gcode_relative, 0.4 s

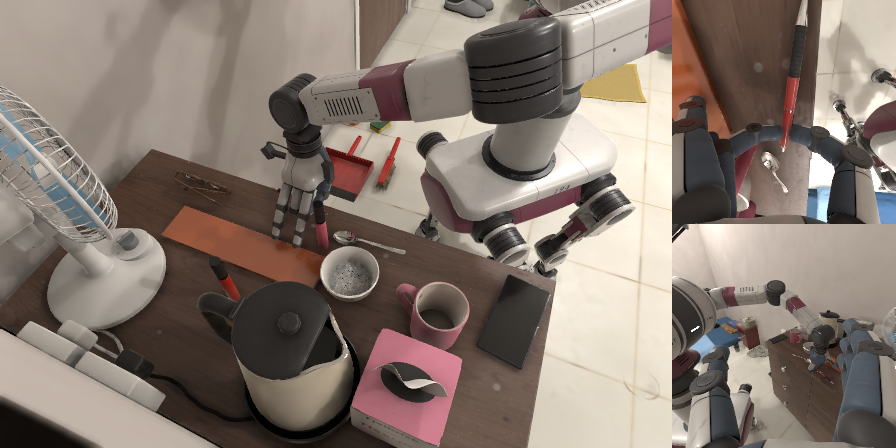R 513 -203 409, -5 100 -7, 100 5 4, 126, tips 0 -75 145, 23 74 147, 0 74 147, -23 74 147. L 660 128 22, 4 14 -99, -80 -59 -12, 5, tips 0 15 130, 23 -90 139, 0 -8 130, -23 -87 142. Camera 764 627 676, -17 -56 -81, -93 35 -5

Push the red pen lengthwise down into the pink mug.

T2 G91 G1 X-1.7 Y6.8 Z89.9 A7.7 B-2.5 C-8.7 S0.0
T2 M100 (index) 0.0 4.3 2.9
